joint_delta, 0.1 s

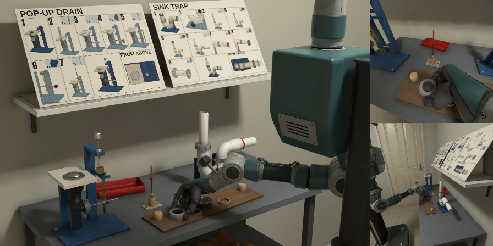R joints 7 14 -37 95 11 -44 56, 489 69 25, 4 58 -81, 100 -8 -1, 31, tips 15 16 125, 15 80 126, 7 44 64, -10 41 57, -21 41 52. Torso joints 769. Base. Camera -657 998 757, 74 -61 -29, -64 -77 0

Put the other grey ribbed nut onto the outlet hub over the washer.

R502502502517501483502485t501512498i501488499m500501499r500500500l500501499 B500500500
